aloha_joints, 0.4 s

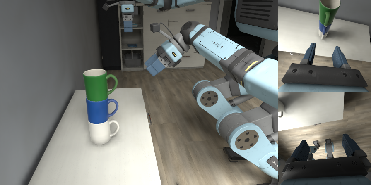R joints 74 34 -71 95 -102 101 -123, 625 -188 377, 0 0 -100, 0 -100 0, 94. L joints 43 37 -64 122 9 -85 69, 558 156 288, 77 0 -64, 0 -100 0, 50. Torso joints 69. Camera 647 842 508, -6 -91 -41, -100 7 -2
[0.750, 0.651, -1.126, 2.132, 0.151, -1.487, 1.203, 0.53, 1.293, 0.602, -1.231, 1.658, -1.787, 1.765, -2.146, 1.00, 0.069]

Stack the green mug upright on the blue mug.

done
